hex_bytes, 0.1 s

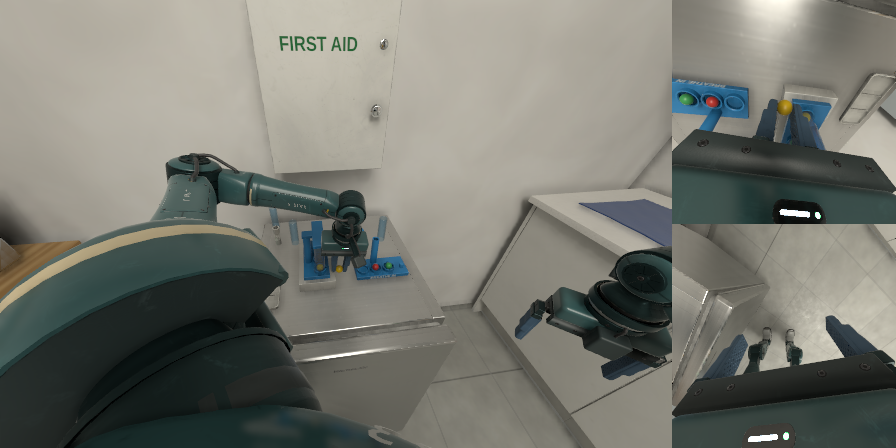R 395 405 191, 5 100 6, 84 -1 -55, 110. L 9 454 435, -11 98 14, -99 -10 -8, 20. Base. Head 51 36. Camera 1411, 0 58 81, 100 0 0

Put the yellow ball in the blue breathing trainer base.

80080080080080080000075B72C8528448658BED92800800800800800
